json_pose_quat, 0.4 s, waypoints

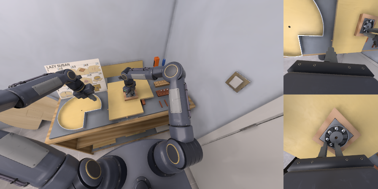R 556 -47 99, 0 0 -100, 71 -71 0, 23. L 495 210 200, 0 -26 -96, 2 -96 26, 0. Base. Head -14 52. Camera 47 -17 739, 60 -15 -79, -24 -97 0
{"right": {"position": [0.556, -0.047, 0.099], "rotation": [0.000, 0.924, 0.384, -0.002], "gripper": 0.023}, "left": {"position": [0.495, 0.210, 0.200], "rotation": [0.133, 0.991, 0.009, -0.003], "gripper": 0.000}, "base": [0.000, 0.000, 0.000], "head": [-0.243, 0.906]}

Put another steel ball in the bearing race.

{"right": {"position": [0.557, -0.065, 0.114], "rotation": [-0.003, 0.929, 0.369, 0.000]}}
